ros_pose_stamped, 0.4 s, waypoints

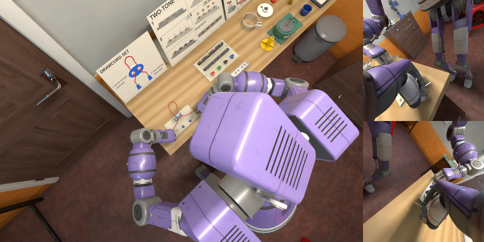R 352 -109 27, 24 5 -97, -19 98 0, 0, tips 17 39 107, 19 52 108, 6 46 62, -11 43 56. L 348 124 1, 0 0 -100, 54 84 0, 0, tips 18 -38 107, 19 -52 108, 6 -43 74, -10 -40 66. Base. Camera 229 145 1038, 14 -13 -98, -68 -73 0
right_pose: {position: {x: 0.3516, y: -0.1094, z: 0.0270}, orientation: {x: -0.093, y: 0.988, z: 0.012, w: 0.121}}
right_gripper: {position: 0.0000}
right_thumb: {thumb_x: 0.0165, thumb_y: 0.0387, thumb_z: 0.1067}
right_index: {index_x: 0.0191, index_y: 0.0515, index_z: 0.1082}
right_middle: {middle_x: 0.0065, middle_y: 0.0458, middle_z: 0.0623}
right_ring: {ring_x: -0.0108, ring_y: 0.0433, ring_z: 0.0557}
left_pose: {position: {x: 0.3480, y: 0.1239, z: 0.0006}, orientation: {x: -0.282, y: -0.959, z: 0.001, w: 0.001}}
left_gripper: {position: 0.0000}
left_thumb: {thumb_x: 0.0175, thumb_y: -0.0383, thumb_z: 0.1069}
left_index: {index_x: 0.0189, index_y: -0.0523, index_z: 0.1084}
left_middle: {middle_x: 0.0063, middle_y: -0.0431, middle_z: 0.0738}
left_ring: {ring_x: -0.0099, ring_y: -0.0400, ring_z: 0.0660}
base: {forward: 0.0000, left: 0.0000, turn_left: 0.000}

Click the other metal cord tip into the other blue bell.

right_pose: {position: {x: 0.3515, y: -0.1094, z: 0.0271}, orientation: {x: -0.094, y: 0.988, z: 0.011, w: 0.121}}
right_thumb: {thumb_x: 0.0184, thumb_y: 0.0482, thumb_z: 0.1012}
right_index: {index_x: 0.0211, index_y: 0.0422, index_z: 0.1018}
right_middle: {middle_x: 0.0065, middle_y: 0.0459, middle_z: 0.0623}
right_ring: {ring_x: -0.0108, ring_y: 0.0434, ring_z: 0.0556}
left_pose: {position: {x: 0.3479, y: 0.1238, z: 0.0038}, orientation: {x: -0.282, y: -0.960, z: 0.001, w: 0.001}}
left_thumb: {thumb_x: 0.0179, thumb_y: -0.0411, thumb_z: 0.1048}
left_index: {index_x: 0.0196, index_y: -0.0481, index_z: 0.1065}
left_middle: {middle_x: 0.0063, middle_y: -0.0432, middle_z: 0.0686}
left_ring: {ring_x: -0.0099, ring_y: -0.0401, ring_z: 0.0605}
